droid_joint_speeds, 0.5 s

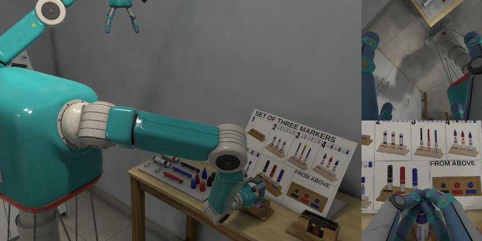R joints 57 72 -120 94 -43 -81 -67, 497 -545 111, 96 -29 2, -19 -68 -71, 0, tips 0 -7 125, 8 0 125, 0 7 120, -7 0 121. L joints 139 13 -135 18 -13 116 -61, 473 52 579, 0 0 -100, 0 -100 0, 126, tips 0 73 123, 73 0 123, 0 -73 123, -73 0 123. Torso joints 493. Base. Camera -488 -851 751, 77 51 -38, 56 -83 3

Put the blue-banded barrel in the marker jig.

[0.12, 0.17, 0.01, 0.35, 0.02, -0.06, -0.20, 0.61, 0.000, -0.033, -0.002, 0.034, 0.000, 0.001, 0.000, 0.030, 0.000, -0.042, 0.000, -0.002, 0.00, 0.00, 0.00, 0.01, 0.00, 0.00, 0.00, 0.00, 0.000, 0.000, 0.000, 0.000, 0.000, 0.000, 0.000, 0.000, 0.000, 0.000, 0.000, 0.000, 0.000, 0.000, 0.000, 0.000]
